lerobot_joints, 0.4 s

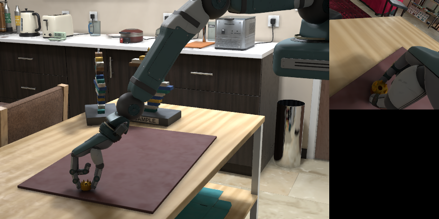R joints -45 81 65 -7 29, 538 526 24, -12 30 -95, 92 38 1, 13, tips 15 26 124, 15 63 125, 6 44 71. Torso joints 787. Base. Camera -121 1377 526, 43 -86 -27, -90 -44 -1
{"j1.pos": -45.3, "j2.pos": 80.9, "j3.pos": 64.6, "j4.pos": -6.6, "j5.pos": 29.1, "grip.pos": 13, "thumb_x.pos": 15.2, "thumb_y.pos": 25.6, "thumb_z.pos": 124.1, "index_x.pos": 15.2, "index_y.pos": 62.9, "index_z.pos": 125.1, "middle_x.pos": 6.4, "middle_y.pos": 43.8, "middle_z.pos": 71.1, "t1.pos": 787.3, "forward.pos": 0.0, "left.pos": 0.0, "turn_left.pos": 0.0}

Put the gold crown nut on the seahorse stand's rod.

{"j1.pos": -42.9, "j2.pos": 74.2, "j3.pos": 72.3, "j4.pos": -7.7, "j5.pos": 29.1, "grip.pos": 0, "thumb_x.pos": 16.3, "thumb_y.pos": 42.7, "thumb_z.pos": 120.3, "index_x.pos": 18.1, "index_y.pos": 47.2, "index_z.pos": 120.5, "middle_x.pos": 6.5, "middle_y.pos": 43.9, "middle_z.pos": 67.2, "t1.pos": 787.4, "forward.pos": 0.0, "left.pos": 0.0, "turn_left.pos": 0.0}
